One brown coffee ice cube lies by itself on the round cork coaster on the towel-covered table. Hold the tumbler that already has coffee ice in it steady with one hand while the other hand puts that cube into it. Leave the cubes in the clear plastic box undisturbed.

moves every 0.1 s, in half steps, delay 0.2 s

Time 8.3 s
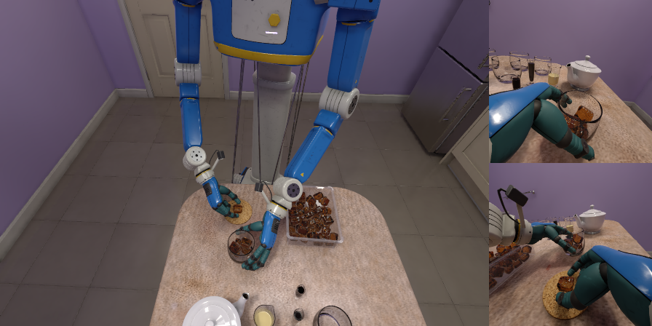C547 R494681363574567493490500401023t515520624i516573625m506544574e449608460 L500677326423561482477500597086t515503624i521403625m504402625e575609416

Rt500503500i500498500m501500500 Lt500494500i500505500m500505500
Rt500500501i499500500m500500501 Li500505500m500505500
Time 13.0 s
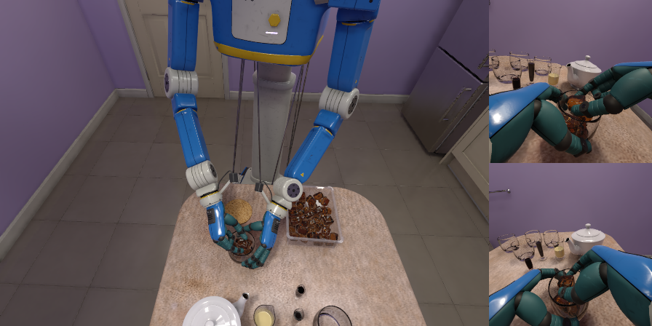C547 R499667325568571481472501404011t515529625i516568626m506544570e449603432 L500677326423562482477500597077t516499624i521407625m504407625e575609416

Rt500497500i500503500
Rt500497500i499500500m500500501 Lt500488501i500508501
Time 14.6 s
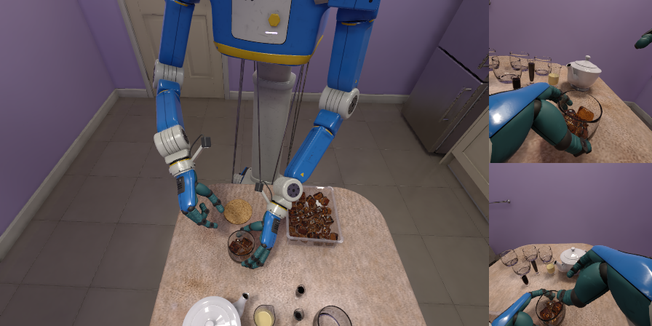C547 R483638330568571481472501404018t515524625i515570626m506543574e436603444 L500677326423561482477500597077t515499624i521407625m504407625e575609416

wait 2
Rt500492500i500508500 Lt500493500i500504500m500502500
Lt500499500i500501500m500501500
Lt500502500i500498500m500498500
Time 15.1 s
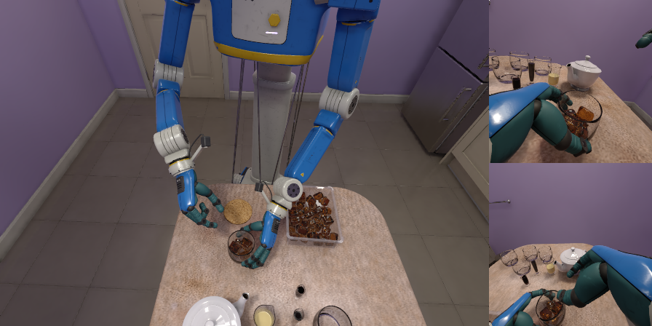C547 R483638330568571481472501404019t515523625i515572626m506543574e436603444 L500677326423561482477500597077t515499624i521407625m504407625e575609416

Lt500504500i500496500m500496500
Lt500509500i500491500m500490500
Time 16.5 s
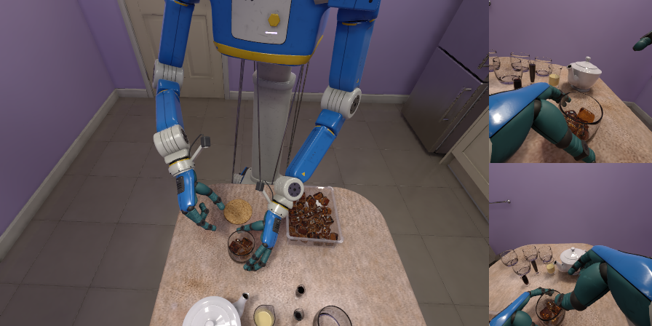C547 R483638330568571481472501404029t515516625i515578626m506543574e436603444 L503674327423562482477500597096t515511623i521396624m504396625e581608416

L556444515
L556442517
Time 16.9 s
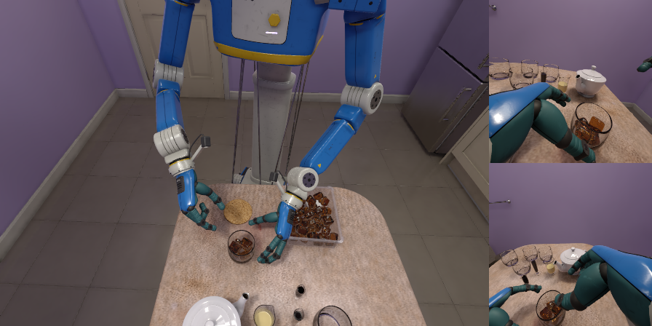C547 R483638330568571481472501404029t515516625i515578626m506543574e436603444 L513665329423562482477500597096t515511623i521396624m504396625e599603418

L532458509e550474495
L522470507
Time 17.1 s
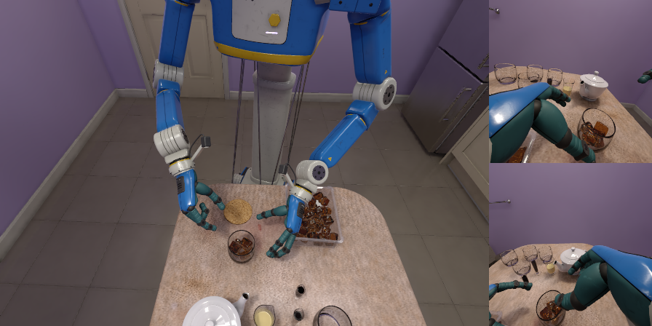C547 R483638330568571481472501404029t515516625i515578626m506543574e436603444 L518659330423562482477500597096t515511623i521396624m504396625e605600418

hold
hold
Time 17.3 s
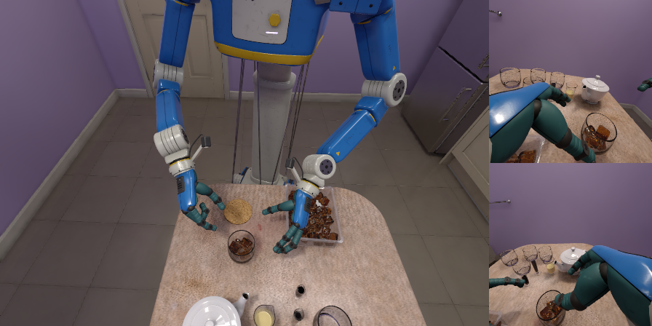C547 R483639330568571481472501404029t515516625i515578626m506543574e436603444 L521656331423562482477500597096t515511623i521396624m504396625e610598417

hold
hold
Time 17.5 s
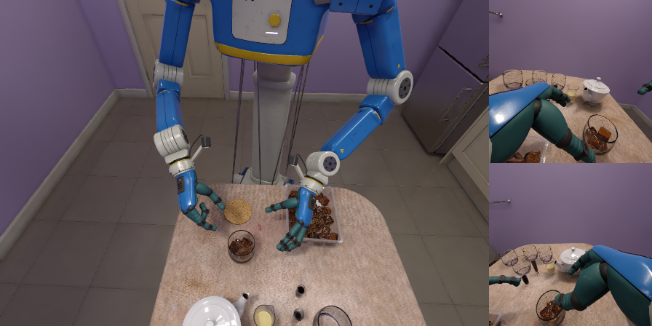C547 R483639330568571481472501404029t515516625i515578626m506543574e436603444 L522655331423562482477500597096t515511623i521396624m504396625e610597417

hold
L500496502
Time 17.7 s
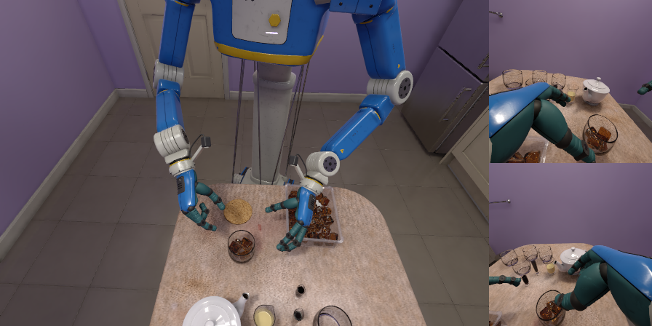C547 R483639330568571481472501404029t515516625i515578626m506543574e436603444 L522655331423561482477500597096t515511623i521396624m504396625e610597417

hold
hold
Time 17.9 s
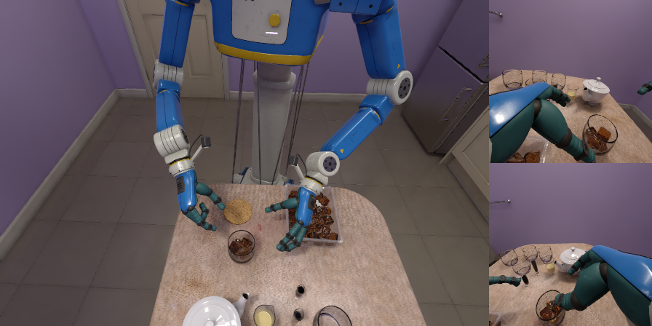C547 R483639330568571481472501404029t515516625i515578626m506543574e436603444 L522655331423561482477500597096t515511623i521396624m504396625e610597417

hold
hold
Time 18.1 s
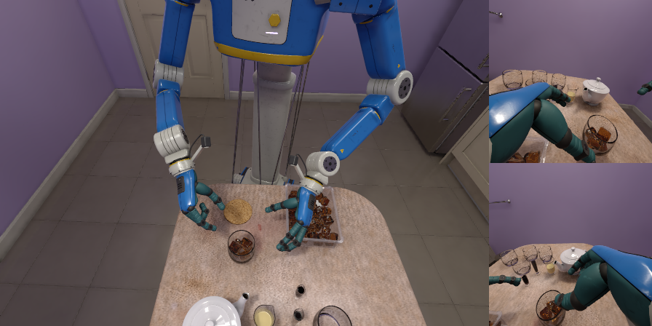C547 R483639330568571481472501404029t515516625i515578626m506543574e436603444 L522655331423561482477500597096t515511623i521396624m504396625e610597417

hold
hold
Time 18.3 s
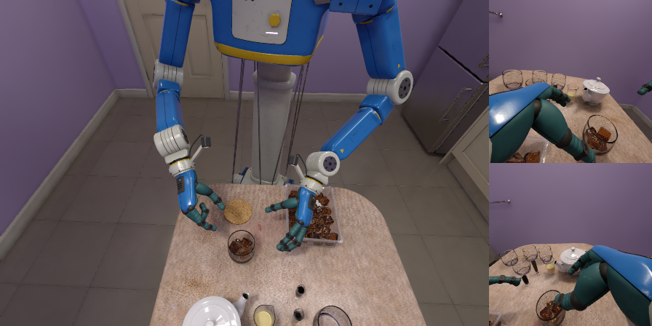C547 R483639330568571481472501404029t515516625i515578626m506543574e436603444 L522655331423561482477500597096t515511623i521396624m504396625e610597417

done
